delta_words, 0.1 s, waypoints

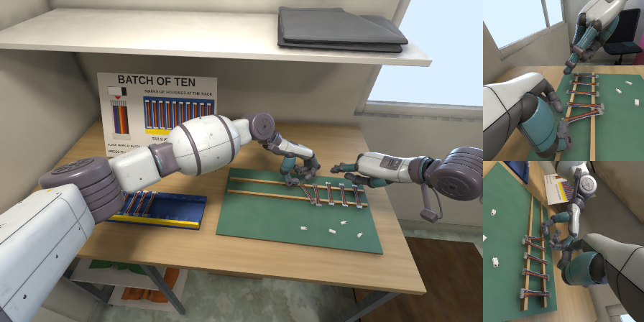R 358 540 450, 10 90 42, -80 -17 57, 0, tips 44 96 117, 40 136 150, 8 49 80. L 199 606 494, 19 92 -35, -92 5 -38, 9, tips 24 -37 133, 26 -80 135, 8 -54 93. Base. Head 0 46. Camera 630, 0 72 70, 100 0 0

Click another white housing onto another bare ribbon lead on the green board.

R right 1 down 1 tipaway 0t500501501i500500500m500500500 L right 1 down 10 near 1 tipnear 1 close 1t500500500i500500500m500500499 B500500500 E501500
